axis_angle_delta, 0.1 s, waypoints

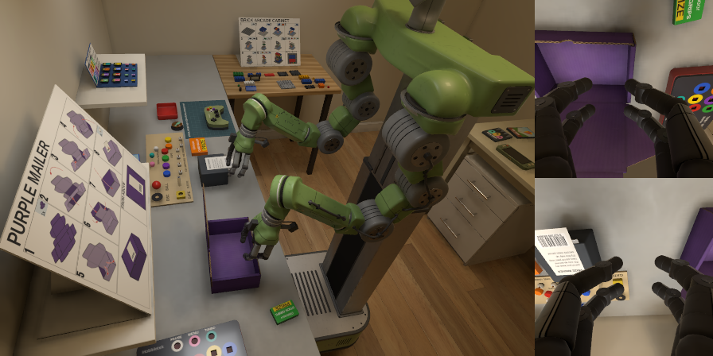R 423 -186 956, 27 -1 -96, 1 100 -1, 37, tips 19 -8 146, 18 44 147, -18 44 147, -18 -8 146. L 425 194 955, 27 0 -96, 1 100 0, 37, tips 18 8 147, 18 -45 146, -18 -45 147, -18 8 147. Base. Camera 585 729 1767, -23 -70 -68, -97 21 11

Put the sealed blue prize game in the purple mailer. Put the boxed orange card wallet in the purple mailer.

right position: 0.0 -0.6 -0.2; rotation: 1.00 -0.05 -0.04 0.3; thumb: 0.0 -0.1 0.0; index: 0.0 0.0 0.0; middle: 0.0 0.0 0.0; ring: 0.0 0.0 0.0
left position: 0.1 -0.6 0.2; rotation: 0.99 -0.11 -0.01 0.5; gripper: 3.7; thumb: 0.0 0.0 0.1; index: 0.0 0.0 0.0; middle: 0.0 0.0 0.0; ring: 0.0 0.0 0.0
base: -0.1 -6.9 -3.5
